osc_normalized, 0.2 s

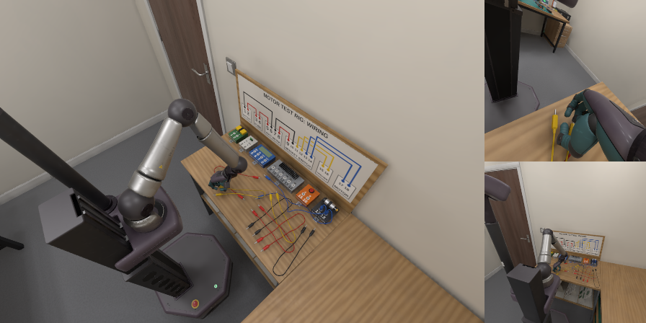R 377 45 855, -13 -9 -99, -58 81 0, 4, tips 17 33 106, 18 60 107, 7 44 69, -10 41 62, -22 40 57. Base. Camera 174 -523 1862, 33 50 -80, 78 -62 -7

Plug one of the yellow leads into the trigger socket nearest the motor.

[0.019, -0.026, 0.010, -0.039, 0.089, -0.321, 0.77, 0.000, 0.000, 0.000, 0.000, 0.000, 0.000, -0.006, 0.000, 0.018, 0.000, 0.000, 0.009, 0.000, 0.000, 0.000, 0.000, 0.000, 0.000]
